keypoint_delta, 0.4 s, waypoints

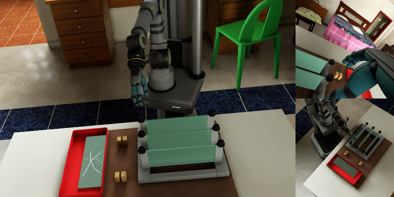R -83 709 910, 17 94 -29, -31 -23 -92, 70, tips 12 -3 105, 20 80 106, 5 80 106. Base. Camera 937, -6 61 79, 100 9 0

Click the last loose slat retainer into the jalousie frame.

R496495515511498498510493490t500499500i500503500m500502500 B500500500
